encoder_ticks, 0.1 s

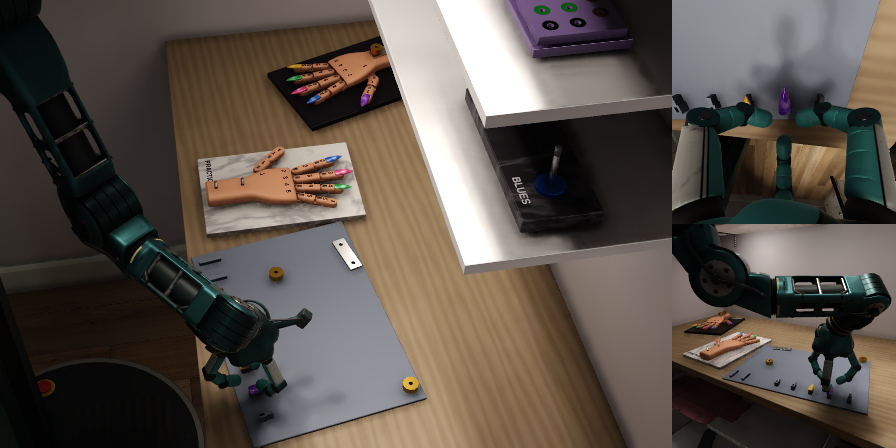R joints 53 23 66 36 -109 64, 366 -275 48, 0 0 -100, -36 -93 -1, 30, tips 0 -24 136, 20 12 137, -20 12 137. Torso joints 761. Base. Camera 336 -1238 1389, 12 69 -72, 99 -16 0
2647,2315,2798,2454,805,2779,30,0,-24,136,20,12,137,-20,12,137,761,0,0,2048

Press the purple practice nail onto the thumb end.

2645,2315,2785,2449,817,2771,30,0,-23,136,20,12,137,-20,12,137,761,0,0,2048
